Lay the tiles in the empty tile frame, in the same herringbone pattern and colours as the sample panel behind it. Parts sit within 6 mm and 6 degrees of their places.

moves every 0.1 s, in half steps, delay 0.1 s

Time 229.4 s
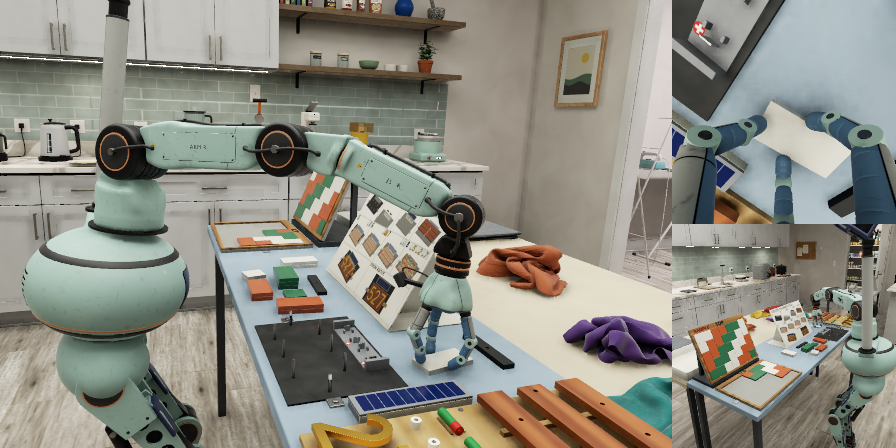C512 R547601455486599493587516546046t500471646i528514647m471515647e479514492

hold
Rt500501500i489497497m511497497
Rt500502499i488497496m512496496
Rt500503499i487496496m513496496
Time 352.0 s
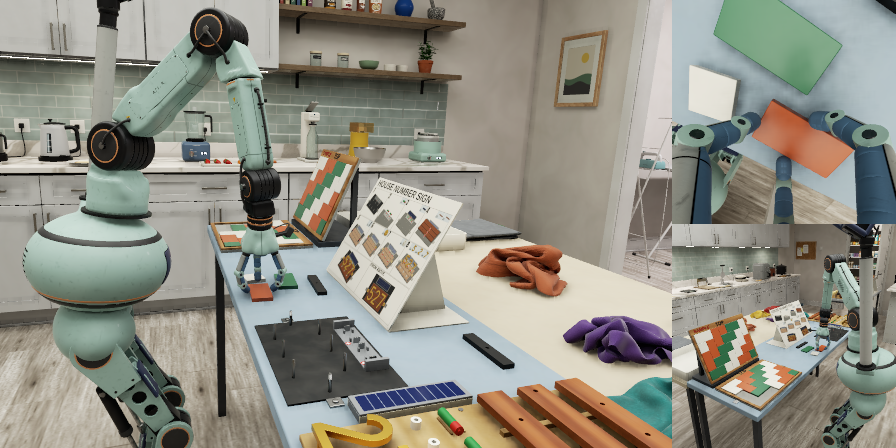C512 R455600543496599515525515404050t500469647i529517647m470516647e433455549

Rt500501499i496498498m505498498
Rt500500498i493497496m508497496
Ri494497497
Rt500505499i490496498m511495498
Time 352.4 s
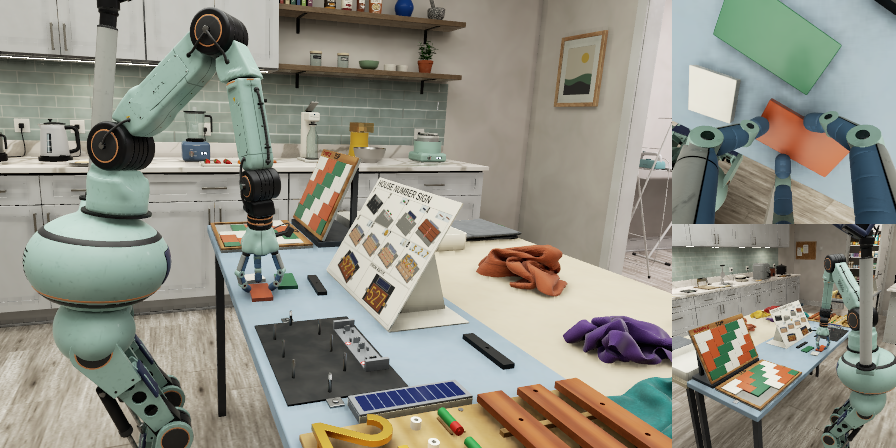C512 R455600543496599515525515404044t500474645i528514646m472514646e433455549

Rt500505499i488496497m512495497
Rt500505499i487496497m513495497
Rt500503499i486495496m514495496
Rt500503499i485495495m515496495
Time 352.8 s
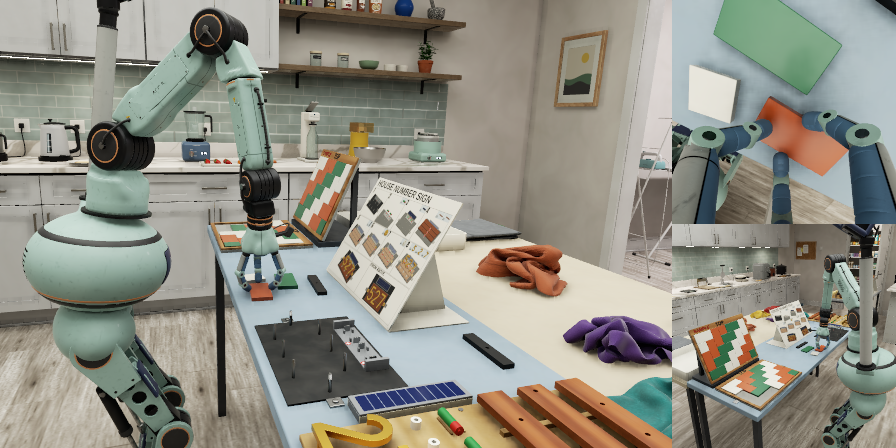C512 R455600543496599515525515404039t500479644i528512647m472511647e433455549

Rt500503499i484495495m517496495
Rt500503499i483495494m518495494
Rt500503499i482495494m519495494
R500494500t500503499i480495493m520495493
R498482504500498500500
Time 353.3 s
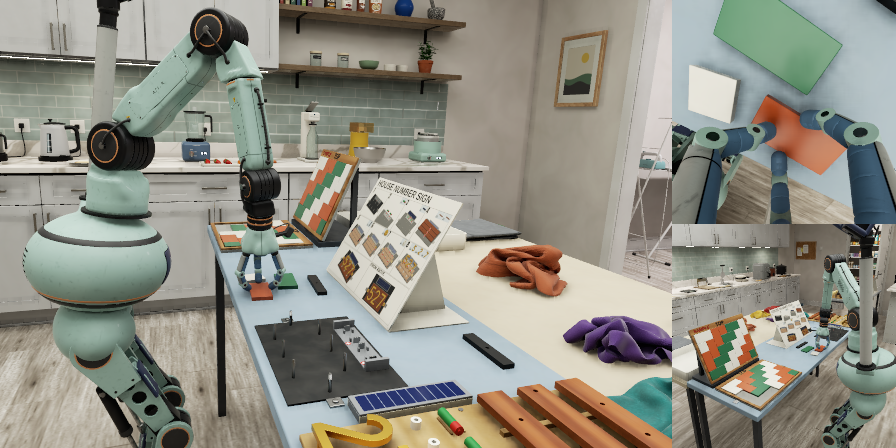C512 R455600543496599515525515405034t500483643i529510646m473509647e433455549

R495462519500494500500
R490444543499488498500
R479436577500480500500
R469440607500472500500
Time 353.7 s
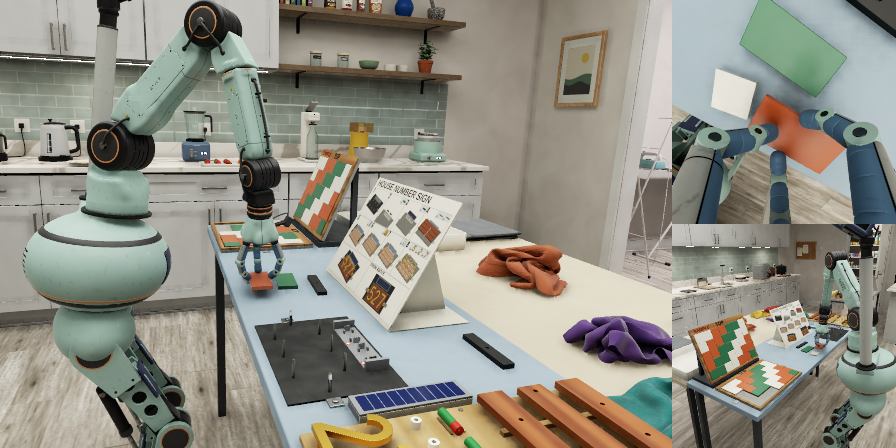C512 R454590550496599514532515406033t500485642i528509646m473508647e425446557

R468460621500468500500
R468480629500464500500
R468492629501464502500
R467498627501466502500
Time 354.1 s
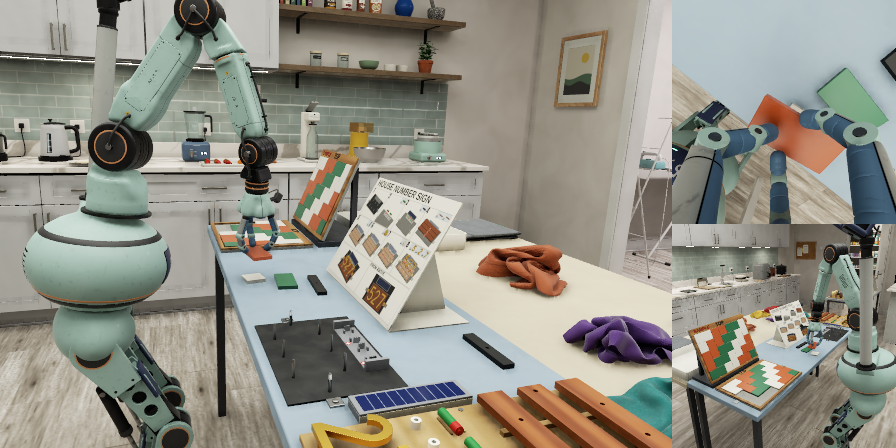C512 R447583576492599512554514417033t500485642i528509646m473508646e416440573

R465500628501466502500
R465500628503466500500
R467500630503464500500
R468498629503464500500
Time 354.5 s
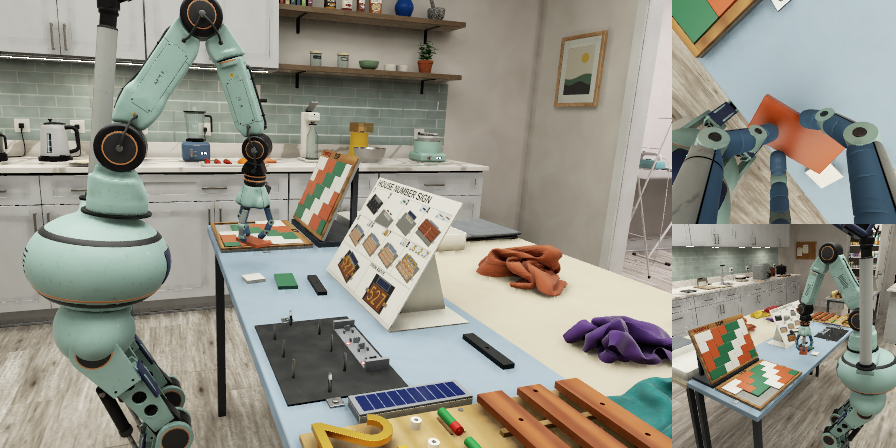C512 R440583600490599509572514432033t500485642i528509646m473508646e414440583

R467498627501466502500
R465500628501466502500
R467500630503466500500
R468500629503466500500
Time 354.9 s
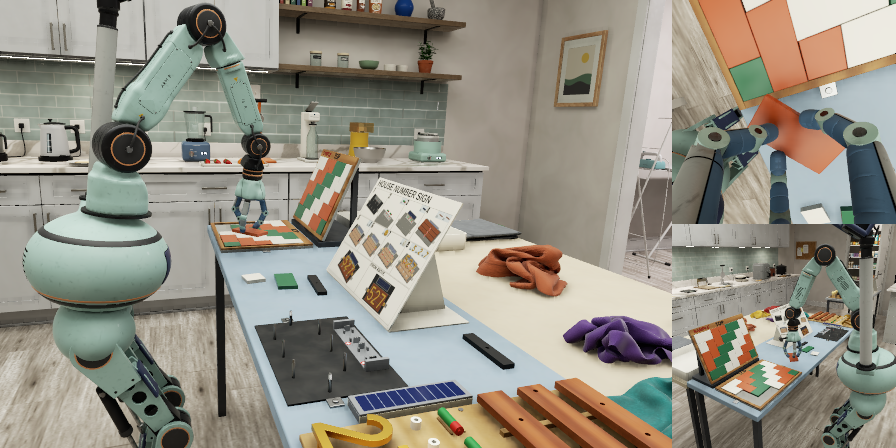C512 R433583628487599506587514453033t500485642i528509646m473508646e410443597

R468500629503464500500
R467500630503464500500
R465500628501466502500
R465500631501466502500
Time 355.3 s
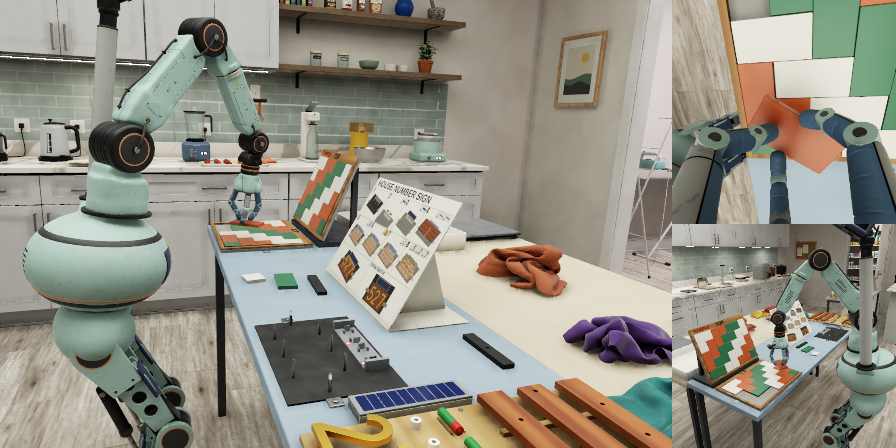C512 R425583660486599502597514482033t500485642i528509646m473508646e406451615

R467504627503466500500
R467510627503464500500
R467522630502464499500
R467532627502466499500
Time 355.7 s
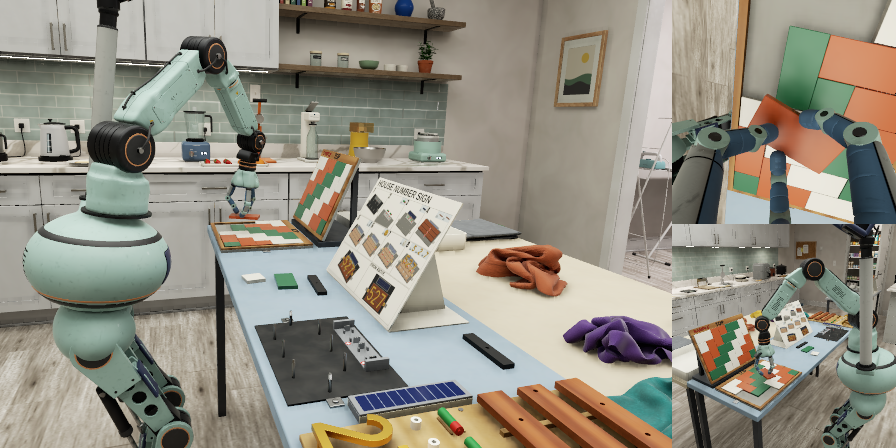C512 R417584688486599498599514508033t500485642i528509646m473508646e402464632

R470538617503470500500
R473536602503472500500
R483524566503482500500
R492512532502492499500
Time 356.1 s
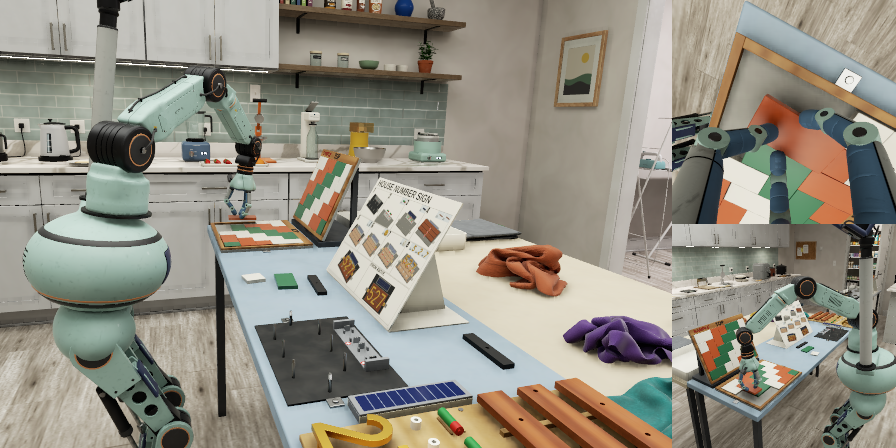C512 R411592711486599495594514530033t500485642i528509646m473508646e399482645

R499504511502496499500
hold
hold
hold
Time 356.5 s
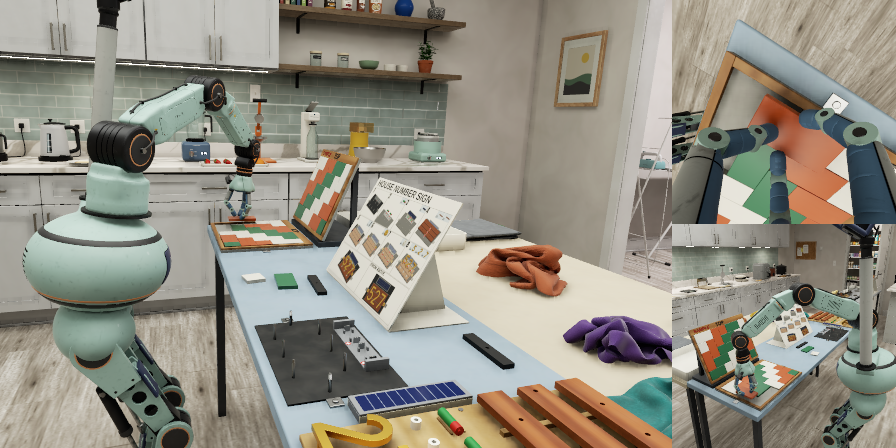C512 R410593714487599495594514532033t500485642i528509646m473508646e398484646

hold
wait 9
R500506500500500503500
R501510502498498504500
R501512502
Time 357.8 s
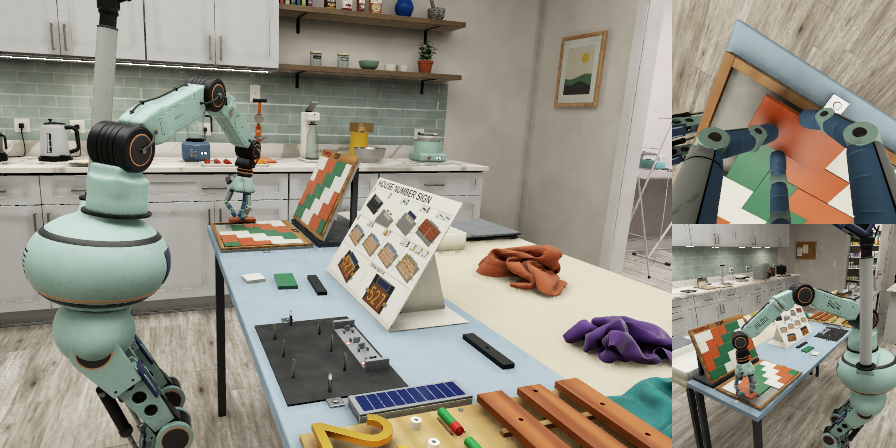C512 R410594714485599495593516533033t500485642i528509646m473508646e399485646

R501510502
R502510499
R502510499
R503506498
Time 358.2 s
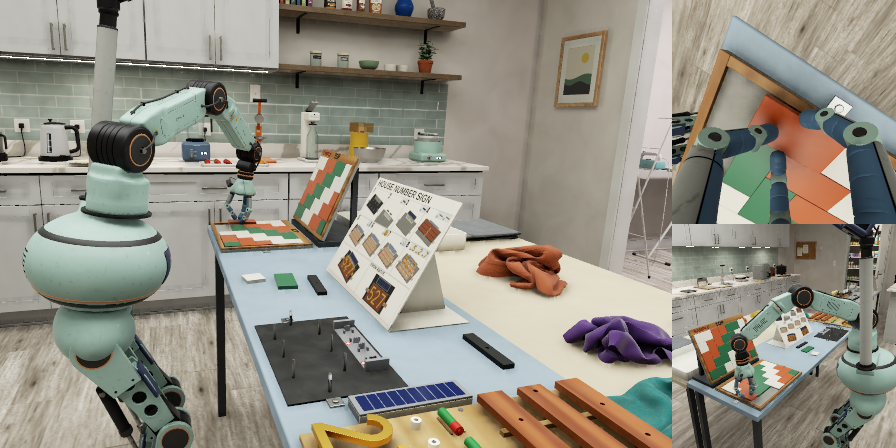C512 R411597714485599494593516533033t500485642i528509646m473508646e399487647

R504502499
hold
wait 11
R499498498t500498501i482497494m517497494
R496498498t500488503i492502498m507503498
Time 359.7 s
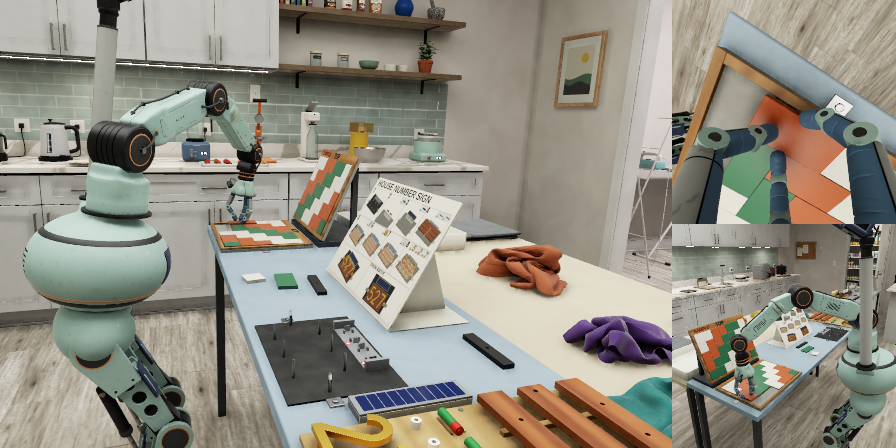C512 R411597714485599494593516533033t500485642i528509646m473508646e399487647

R497494500t500477504i504509500m495510500
R500488497t500475503i511510500m489513500
R504472482i512511500m488512500
R508456461i507507500m492506500
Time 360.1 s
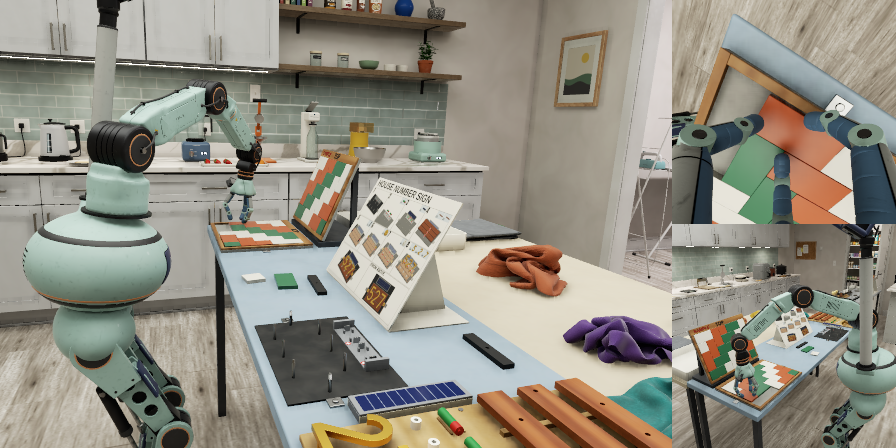C512 R411595713485599494593516533061t500461646i534517647m467518647e399483645

R516448429500498500500t500497500i502503500m497502500
R523452399498496501500
R526468384498496501500
R528484377497496500500
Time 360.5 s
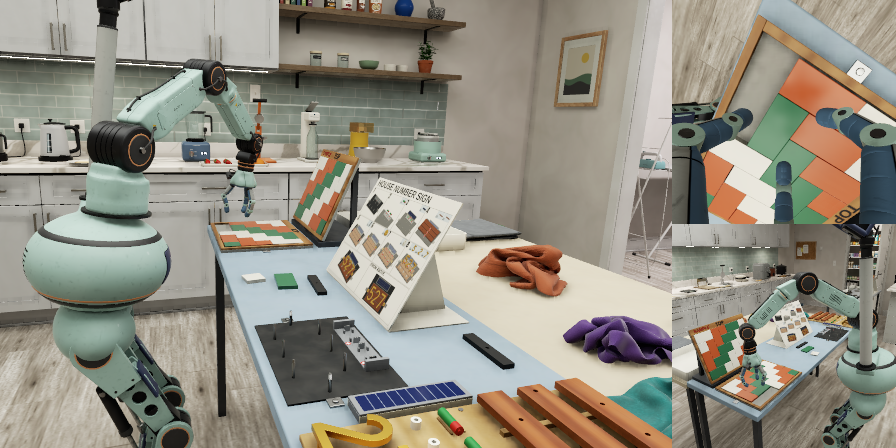C512 R415585695485599495593516534072t500456646i538522647m462522647e402465633

R528494377497496500500
R528498377499496498500
R530500375500496500500
R530502375498496501500
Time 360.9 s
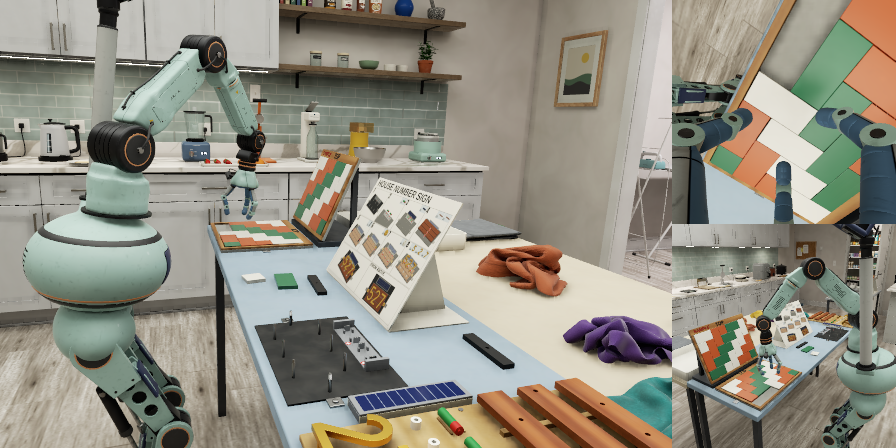C512 R421583668486599495592515537072t500456646i538522647m462522647e406453619

R528502380497496500500
R528502380497496500500
R527502378497494500500
R528500377
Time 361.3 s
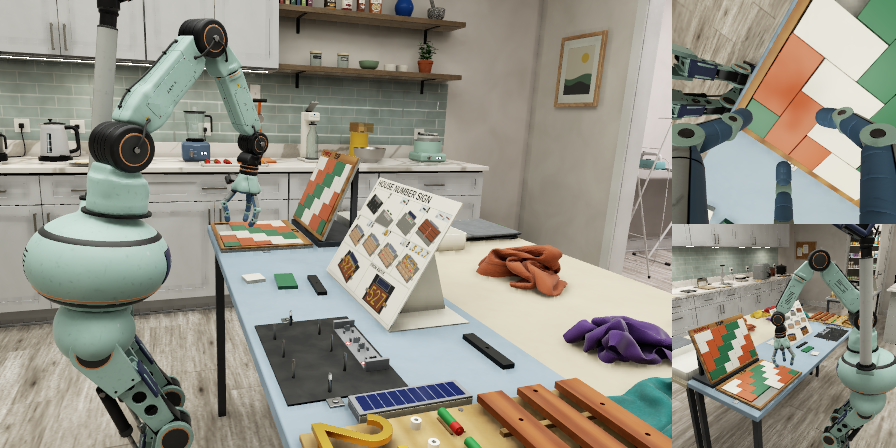C512 R427583641485599494590516540072t500456646i538522647m462522647e409446606

R530500378499496498500
R530502378499496498500
R528502377497496500500
R528502377497496500500
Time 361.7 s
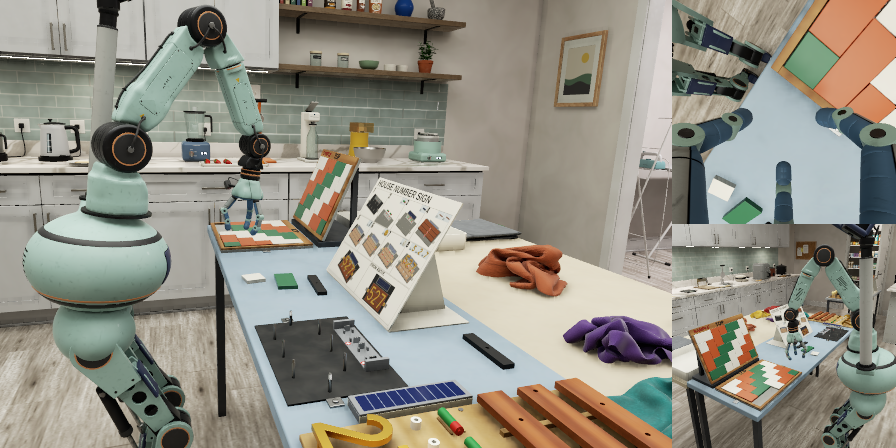C512 R433583614486599494589516543072t500456646i538522647m462522647e412442593

R530504378497496500500
R530512378497496500500
R530528375497494500500
R530542375
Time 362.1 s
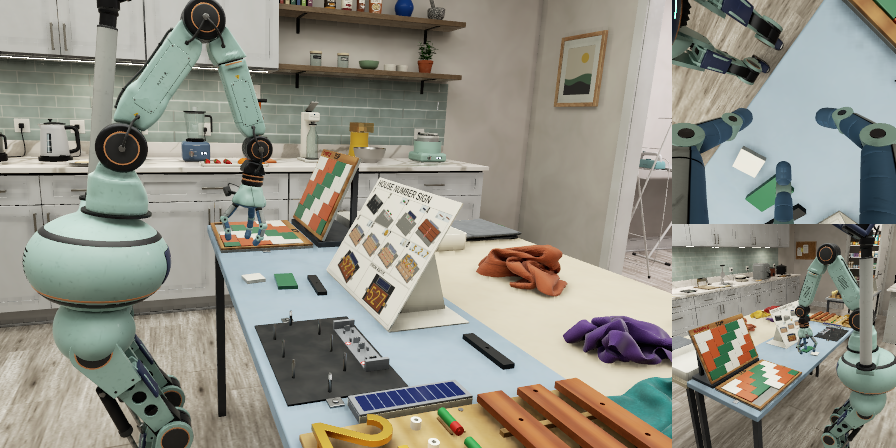C512 R439585587486599493588516546072t500456646i538522647m462522647e418442581

R530548385496496498500
R527546401496496498500
R517534431
R510518464499498498500
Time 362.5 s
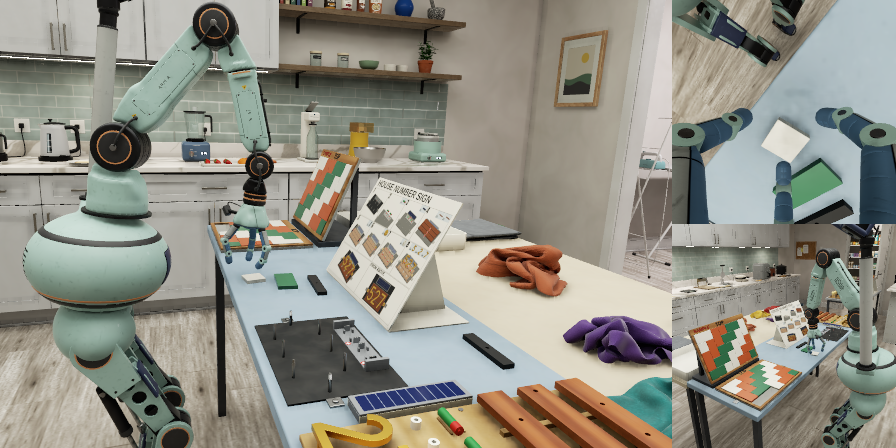C512 R444595564486599493586516548072t500456646i538522647m462522647e428449571

R505508486
R502502496
hold
hold
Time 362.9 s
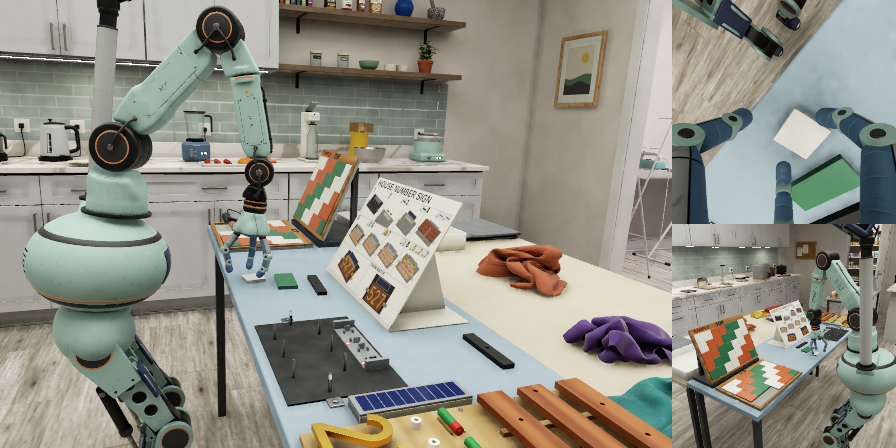C512 R444596561486599492586516549072t500456646i538522647m462522647e429450570

R500510500500502500500
R500520500500504500500
R500518500500504500500
R500512500
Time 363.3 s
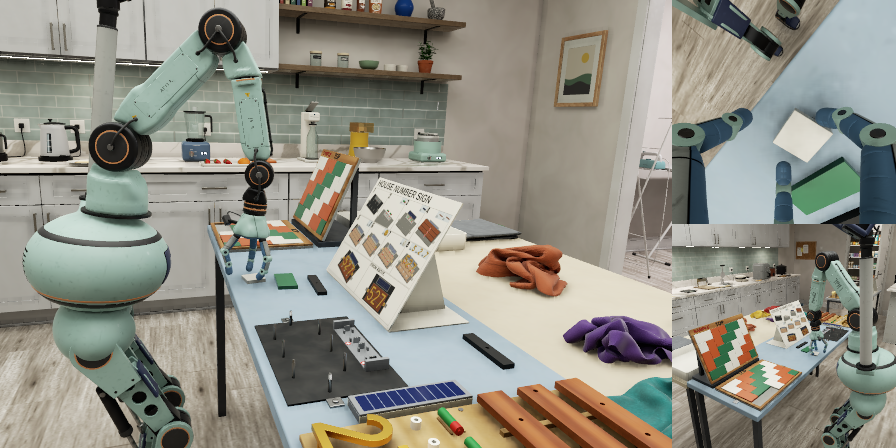C512 R444599561486599492587516547072t500456646i538522647m462522647e432452570

hold
hold
hold
Rt500512500i490494500m511494500
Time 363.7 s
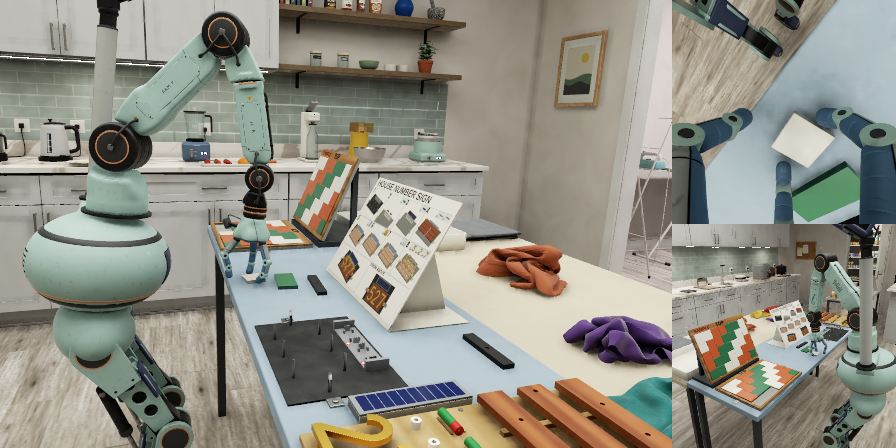C512 R444600561486599492587516547072t500456646i538522647m462522647e433453570

R501500502
Rt500512500i490494500m511494500
Rt500512500i489494500m511494500
Rt500501499i497499499m503499499
